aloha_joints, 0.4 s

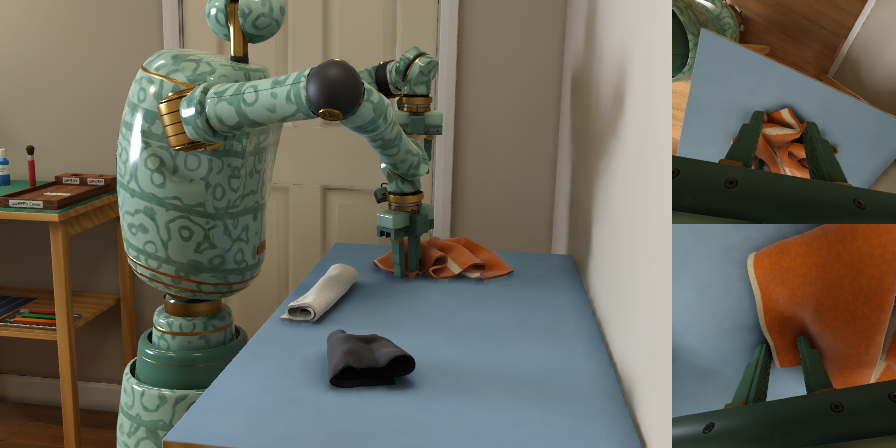R joints 119 27 -124 109 -105 67 -84, 481 -114 814, 4 5 -100, 60 80 6, 30. L joints 115 30 -87 107 141 -117 38, 470 100 981, 0 1 -100, 98 18 0, 42. Torso joints 225. Base. Camera 629 -1610 1217, -18 96 -21, 98 19 1
[1.999, 0.520, -1.527, 1.863, 2.465, -2.049, 0.659, 0.38, 2.071, 0.471, -2.172, 1.900, -1.829, 1.162, -1.465, 0.27, 0.225, 0.000, 0.000, 0.000]

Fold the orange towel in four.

[1.998, 0.520, -1.527, 1.861, 2.466, -2.050, 0.657, 0.38, 2.060, 0.437, -2.164, 1.862, -1.819, 1.170, -1.472, 0.10, 0.224, 0.000, 0.000, 0.000]
